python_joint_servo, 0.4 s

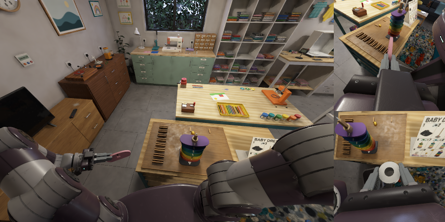R joints 101 -8 24 120 -143 -56 -123, 123 -453 415, 50 -1 -86, -2 -100 0, 51. L joints 50 31 23 107 -132 -75 16, 332 262 329, 20 -87 -45, -97 -23 1, 8. Torso joints 793. Base. Camera 22 -11 933, 72 -11 -69, -14 -99 0
right.servo_j([1.757, -0.145, 0.422, 2.088, -2.501, -0.983, -2.151])
right.gripper.move(0.051)
left.servo_j([0.864, 0.542, 0.405, 1.871, -2.306, -1.305, 0.273])
left.gripper.move(0.008)
torso.move(0.793)
base.move(0.000, 0.000, 0.000)

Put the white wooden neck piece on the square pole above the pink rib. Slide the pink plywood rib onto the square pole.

right.servo_j([1.759, -0.146, 0.421, 2.088, -2.500, -0.984, -2.152])
right.gripper.move(0.041)
left.servo_j([0.864, 0.543, 0.405, 1.870, -2.307, -1.306, 0.274])
left.gripper.move(0.000)
base.move(0.000, 0.003, 0.044)
